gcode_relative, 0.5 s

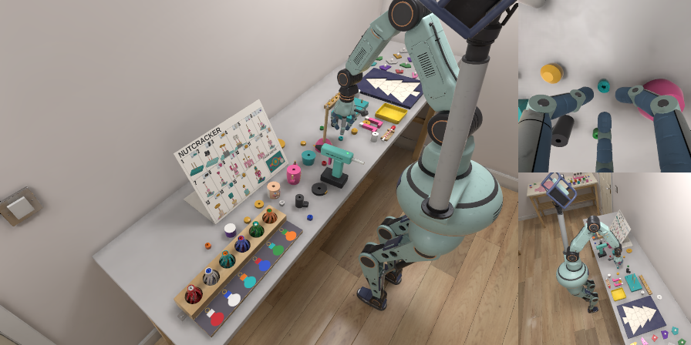R 390 -74 62, -1 2 -100, 52 85 1, 31, tips 0 -24 147, 20 12 146, -20 12 146. Base. Camera -135 1031 970, 49 -52 -70, -76 -65 -6

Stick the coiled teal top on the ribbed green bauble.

G91 G1 X0.6 Y-0.2 Z-14.8 A-0.4 B-0.4 C-0.3 S30.8
